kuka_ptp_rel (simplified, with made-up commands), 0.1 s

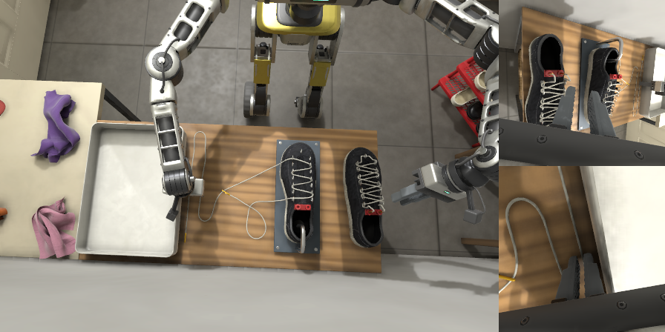R joints 87 33 -98 46 -88 81 14, 592 -331 870, 0 -5 -100, -1 -100 5, 8. L joints 109 41 -99 61 -56 73 13, 609 223 1099, 29 -50 -82, -17 -87 47, 20. Torso joints 387. Base. Camera 687 -129 1866, -18 -2 -98, -5 100 -1

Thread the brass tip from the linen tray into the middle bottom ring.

R: PTP_REL {A1 -0.34, A2 -0.14, A3 0.00, A4 -0.43, A5 0.00, A6 -0.29, A7 -0.27}
R: GRIP(8.5)
L: PTP_REL {A1 -0.03, A2 -0.10, A3 -0.01, A4 -0.11, A5 0.00, A6 0.01, A7 -0.02}
